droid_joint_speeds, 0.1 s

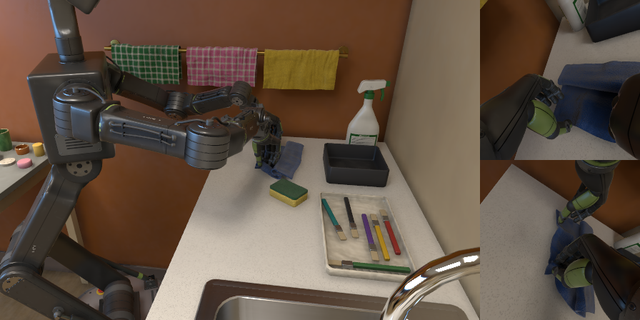R joints 83 37 -94 92 78 -44 11, 546 -81 927, 1 1 -100, 67 74 1, 0, tips 18 44 123, 21 59 127, 4 52 125, -12 48 122, -27 49 109. L joints 58 6 -51 77 14 -91 55, 616 34 946, 4 1 -100, -98 -19 -4, 41, tips 15 -19 124, 21 -75 125, 4 -75 126, -13 -76 122, -28 -78 109. Torso joints 440. Base. Camera 176 -1070 1483, 25 85 -46, 96 -28 0

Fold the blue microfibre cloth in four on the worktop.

[0.00, 0.00, 0.00, 0.00, 0.00, 0.00, 0.00, 1.00, 0.000, 0.000, 0.000, 0.000, 0.000, 0.000, 0.000, 0.000, 0.000, 0.000, 0.000, 0.000, 0.000, 0.000, 0.000, -0.03, 0.01, -0.02, -0.01, 0.02, 0.07, -0.06, 0.57, 0.000, 0.000, 0.000, 0.000, 0.000, 0.000, 0.000, 0.000, 0.000, 0.000, 0.000, 0.000, 0.000, 0.000, 0.000, 0.000, 0.000, 0.000, 0.00]
